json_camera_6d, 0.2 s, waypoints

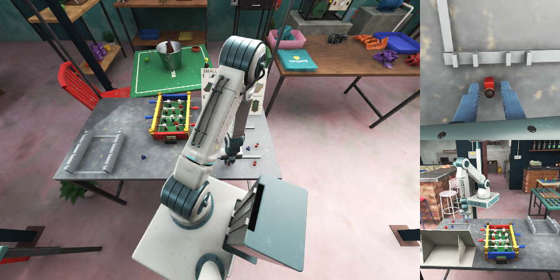R 107 123 861, 0 56 83, 100 -5 3, 29. Base. Head -67 56. Camera 811, 0 -56 -83
{"arm": {"position": [0.107, 0.123, 0.861], "rotation": [-0.061, -0.828, 0.557, 0.998, -0.050, 0.034], "gripper": 0.029}, "base": [0.000, 0.000, 0.000], "head": [-1.174, 0.978]}

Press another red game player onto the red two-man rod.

{"arm": {"position": [0.107, 0.129, 0.869], "rotation": [-0.060, -0.830, 0.555, 0.998, -0.051, 0.032], "gripper": 0.029}, "base": [0.000, 0.000, 0.000], "head": [-1.173, 0.978]}
